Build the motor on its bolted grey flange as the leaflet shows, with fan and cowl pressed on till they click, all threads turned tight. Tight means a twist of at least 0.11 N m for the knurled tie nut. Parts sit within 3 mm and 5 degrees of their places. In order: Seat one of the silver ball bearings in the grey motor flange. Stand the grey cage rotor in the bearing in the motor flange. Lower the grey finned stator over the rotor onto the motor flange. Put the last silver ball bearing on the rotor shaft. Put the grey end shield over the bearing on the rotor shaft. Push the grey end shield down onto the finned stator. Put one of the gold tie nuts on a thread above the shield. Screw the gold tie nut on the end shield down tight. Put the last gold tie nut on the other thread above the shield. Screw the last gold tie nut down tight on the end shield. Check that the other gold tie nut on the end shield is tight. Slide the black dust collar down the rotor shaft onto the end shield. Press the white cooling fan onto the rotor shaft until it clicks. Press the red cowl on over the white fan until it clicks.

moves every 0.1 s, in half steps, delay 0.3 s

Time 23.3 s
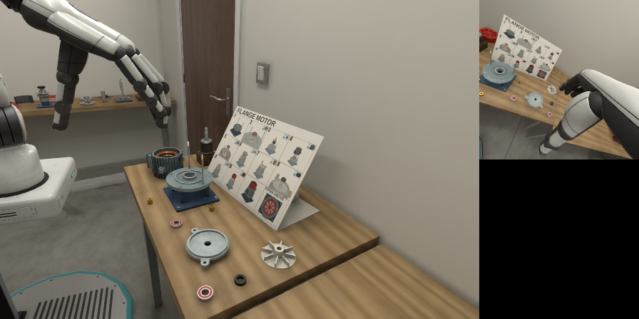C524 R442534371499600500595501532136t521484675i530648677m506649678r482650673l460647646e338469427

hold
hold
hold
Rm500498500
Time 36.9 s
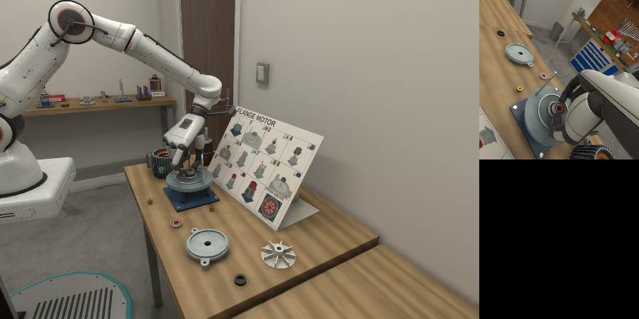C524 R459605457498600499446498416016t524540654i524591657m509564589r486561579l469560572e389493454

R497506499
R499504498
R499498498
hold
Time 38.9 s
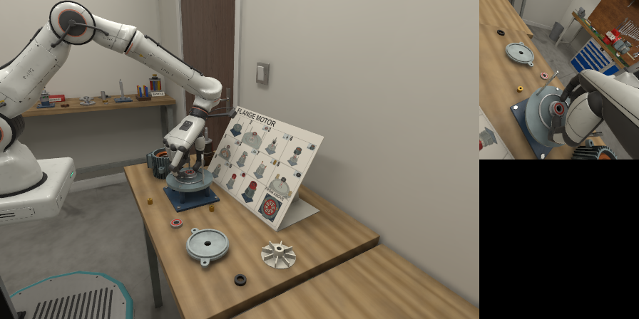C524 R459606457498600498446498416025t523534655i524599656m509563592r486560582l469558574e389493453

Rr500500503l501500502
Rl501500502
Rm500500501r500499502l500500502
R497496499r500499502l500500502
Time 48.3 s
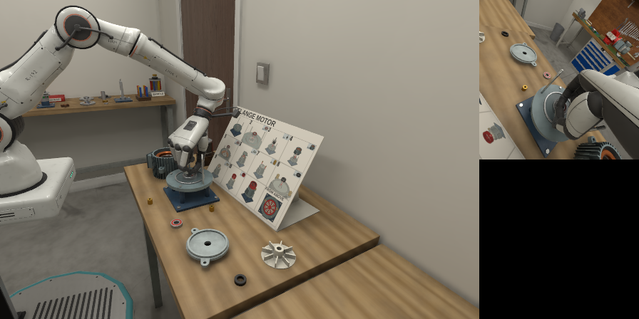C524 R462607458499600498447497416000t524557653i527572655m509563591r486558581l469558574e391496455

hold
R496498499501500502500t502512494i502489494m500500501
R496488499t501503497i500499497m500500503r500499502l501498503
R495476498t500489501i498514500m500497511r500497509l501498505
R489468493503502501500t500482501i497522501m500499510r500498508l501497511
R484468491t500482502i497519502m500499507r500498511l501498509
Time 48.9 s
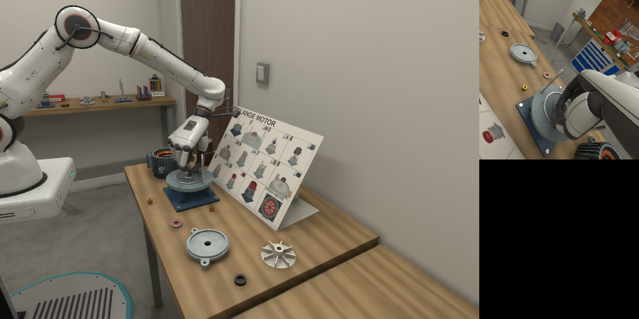C524 R462607459499600498447497415000t524557654i527572655m509564589r486561579l469560572e391496455

R486474490m500500503
R487484494m499499506r500499504
R492494496t500499500i500501500r500500502l500500501
Rm500500504
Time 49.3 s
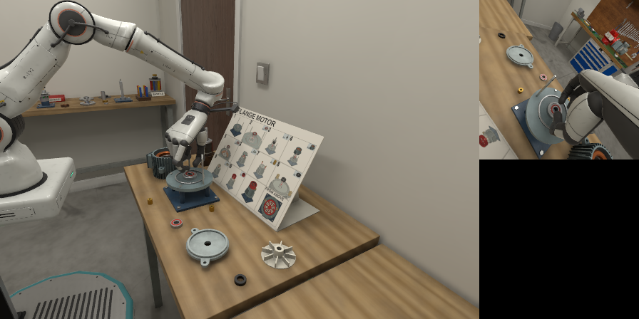C524 R460601458497600499446498416014t524542655i525592656m509562599r486558589l469556582e389492453

R499498498
hold
Rt499497500i499503500
Rt499496500i499504500
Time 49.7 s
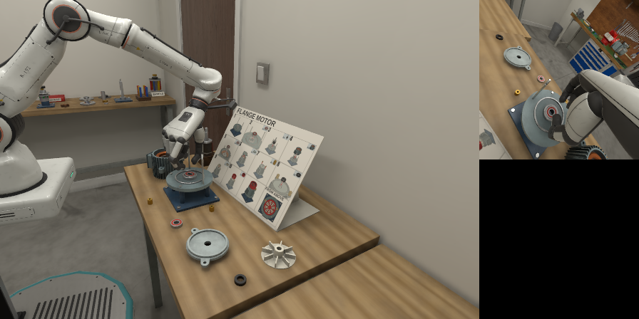C524 R458599457497600499446498416019t524538655i524595656m508561605r486557594l469556584e387491452

hold
hold
hold
hold
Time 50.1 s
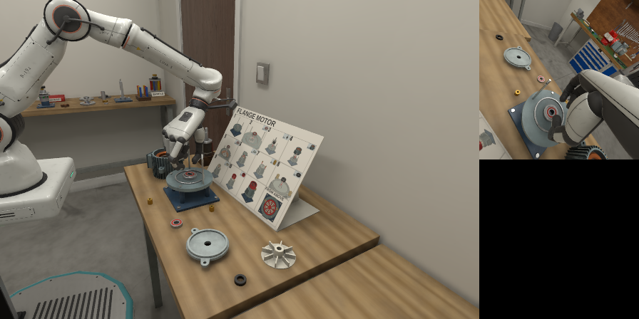C524 R459599457497600499446498416022t524536655i524598656m509561606r486557594l469556585e387491452

R497496499
R497488499
R497476499
R499460498
R499446498
R497432499
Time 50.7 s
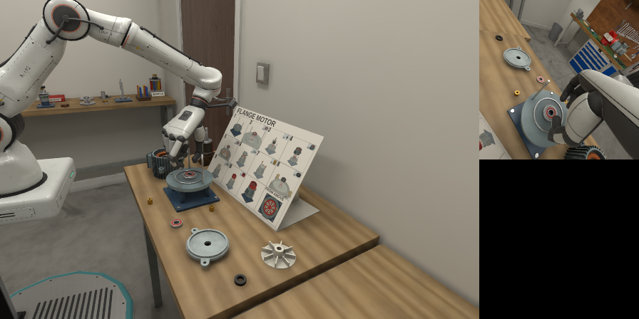C524 R458598457497600499446498416025t523534655i523599656m509561606r486557594l469556585e387491452

R497428499
R499436498
R499448498
R497464499
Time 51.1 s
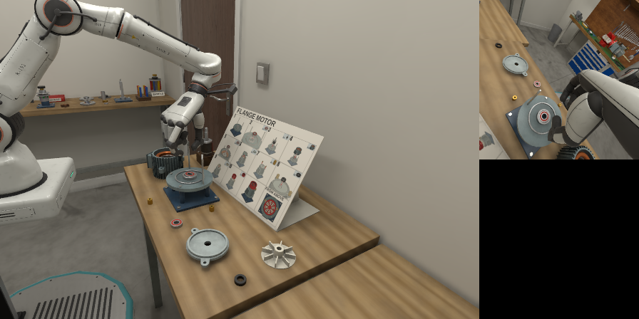C524 R458587457497600499446498416025t523534655i523599656m509561606r486557594l469556585e383488451

R497478499
hold
hold
hold
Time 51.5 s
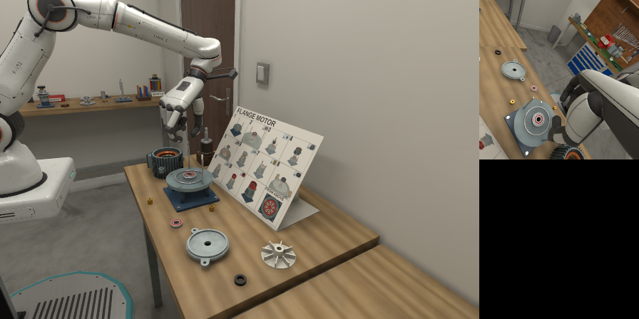C524 R458575457497600499446498416025t523534655i523599656m509561606r486557594l469556585e381486450

hold
R497510499t501507500i500496500
R495526498500502500500t501508500i501495500
R493542498500504500500i501495500
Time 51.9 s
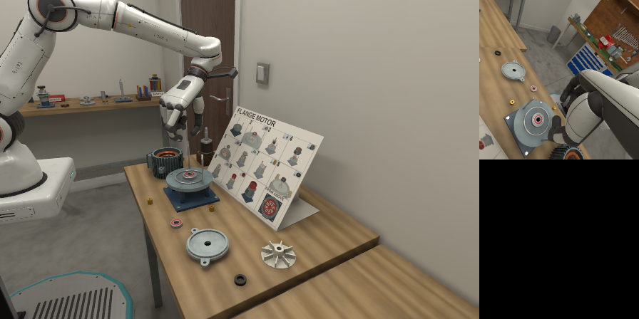C524 R459574457497600499446498416025t523534655i523599656m509561606r486557594l469556585e381486450

R492552496500506500500t500502500i500495500
R490558497500508500500i500495500
R492558496502508499500i500495500
R493558498502506499500t500502500i500495500
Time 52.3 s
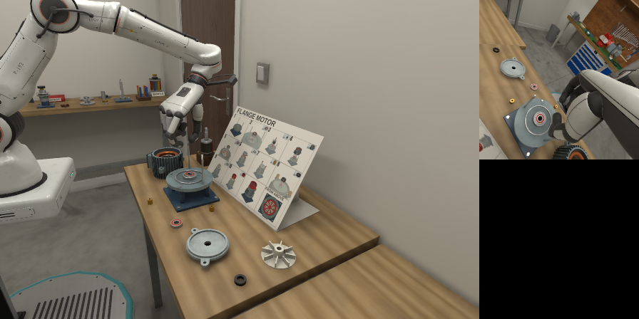C524 R458581457497600499444497417015t524542655i524594656m509561606r486557594l469556585e382486450

R493558498502506499500t501503500i501495500
R496550499t501504500i501495500
R497538497t500504500i501495500
R497526499t500503500i501495500
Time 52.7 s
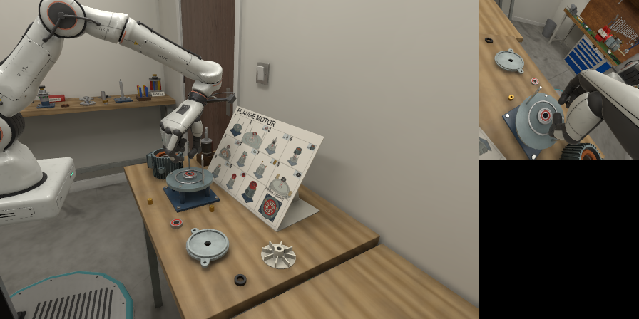C524 R456595457497600499440497420011t524542655i525588657m509561606r486557594l469556585e385489451

R497520499t499503500i500495500
R497510499t500504500i500495500
R499502498t500504500i500495500
Rt500504500i500495500
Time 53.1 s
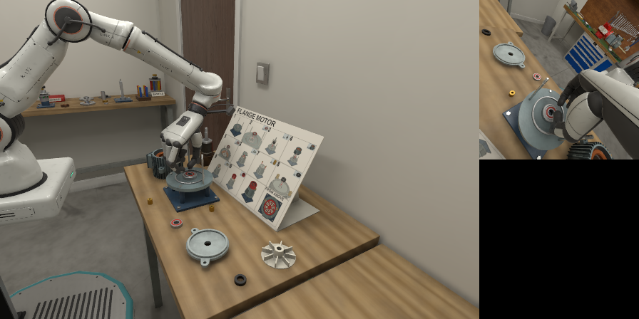C524 R456603457497600500439498421004t524547655i526582657m509561606r486557594l469556585e388492452

Rt500504500i501495500
Rt500505500
R497502499t500505499
R497506499t500505499
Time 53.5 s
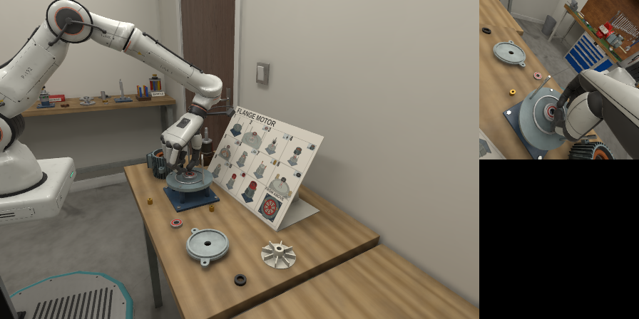C524 R456604456497600500439498421000t524551655i526577657m509561605r486557594l469556585e389492452

R497506499t500505499
R500506500t500503498i500496497m500500499r500500499l501500499
R500506500t500501499i500497498m500500496r500500496l501500497
R499508498m500499495l501501496
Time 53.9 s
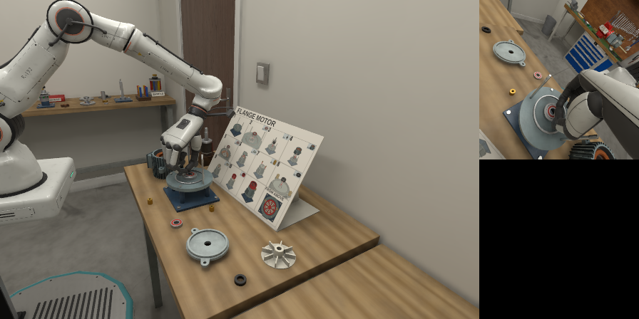C524 R456605456497600500439498421000t524556655i527575657m509561605r486557594l469556585e389492452

R497508499m500500495r500500496
R499512498t501504498i501496498r500501497l500501497
R500512500t502509496i502491496m500501497r500501497l500500497
R500514500t503514493i503486493m500500496r500501496l500501497
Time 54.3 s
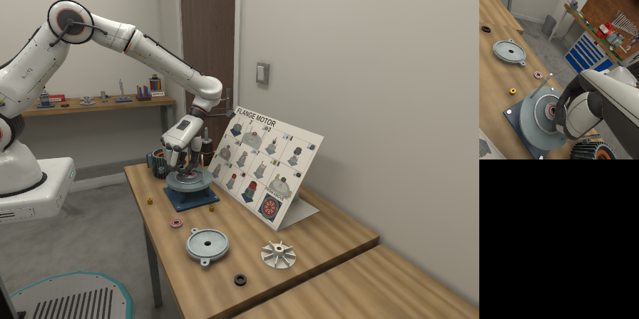C524 R456606456497600500439498421000t524556654i527574656m509561601r486557590l470556581e389493452

R497514499m500500496r500501496l501501497
R497516499m500500496r500501496l501501497
R497520499m500500496r500501496l500501497
R499500498500500500500i502488494m500500496r499501496l500501497
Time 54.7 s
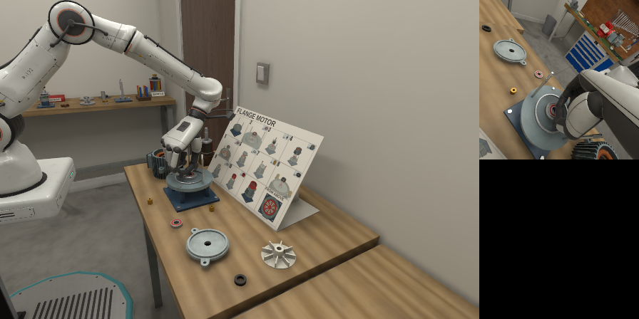C524 R456607457498600500439498421000t524557653i527572655m509562597r486558586l469557578e390493453

Rm500501496l500501497
Rr499502498
R497500499m500502498
Rr500502499
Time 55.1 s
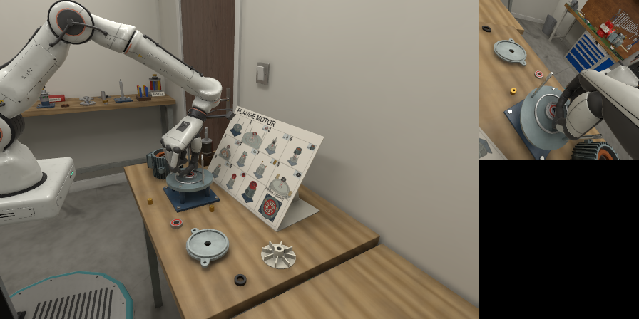C524 R456607456498600500439498421000t524557653i527572655m510562592r486559582l469559574e389493453

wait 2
R497488499t501509495i498492495m500499502r500500501l501499501
R497472499t500494501i497505499m499499508r500498506l501499502
R500446500501498502500t499481501i497521501m499498512r500497512l501498507
R502426499499494503500t500480501i497522501m499499512r500498507l501497510
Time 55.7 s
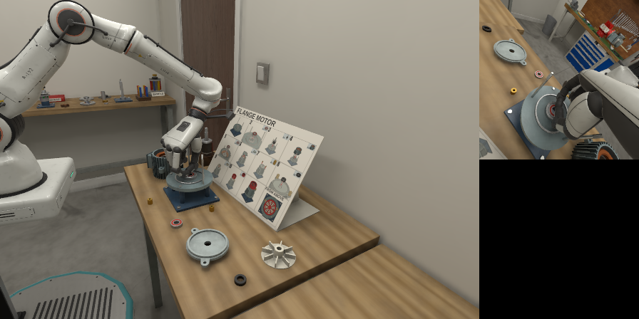C524 R456607457498600499439498421000t525557654i530571655m510564589r486561580l469559572e389493453

R504416499498492501500t500484502i497520502
R504414501500492500500t500493500m500500505r500500503l500499506
R507420502501492502500r500500503
R507430502499494503500r500500503
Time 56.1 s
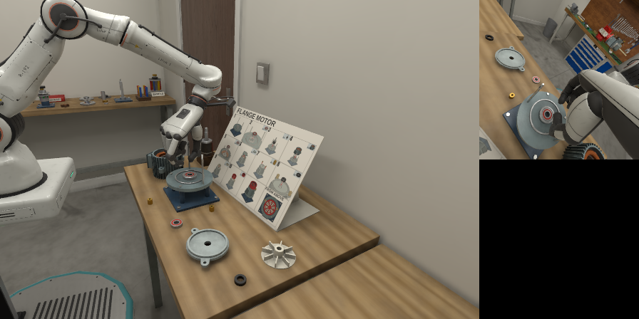C524 R456594457497600499441498419016t524539654i525592656m509562602r486558589l470556581e386490451

R504446501498496501500r500499502
R502464499
R499480498500498500500
hold
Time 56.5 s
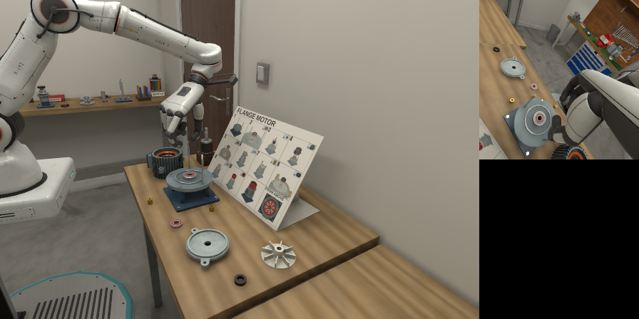C524 R458578457497600499445498416023t524535654i524598657m509562606r486558592l469556585e382487450

hold
hold
Rt500499503i499503504m500500502
R499498498t500489514i500515516m499503522
Rt500472522i501534521m498525553
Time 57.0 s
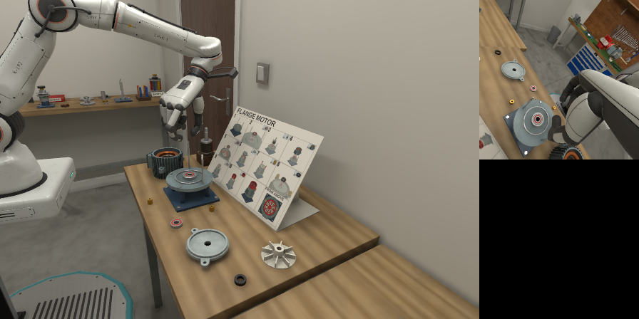C524 R458574457497600499446498416023t524535654i524598657m509562606r486557594l469556585e381486450

Rt501457517i507542514m499568565
Rt499462506i508531504m501580546
Rt498478499i508510500m502552517
Rt497491498i505504499m502527501
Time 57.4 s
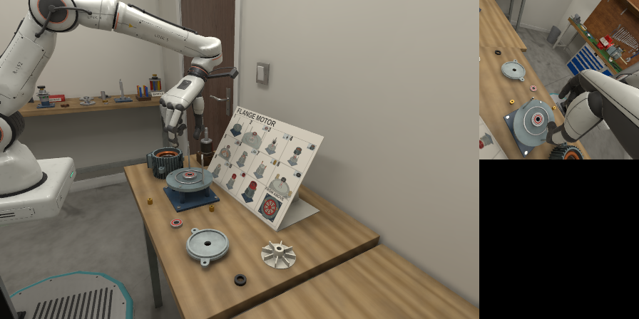C524 R459574457496600499446497416063t524515674i524626677m507573647r486557594l469556585e381486450

hold
hold
R500494511500498500500t500501500i500498501m500498500
R500490525500492500500t500506501i500490501m500491500
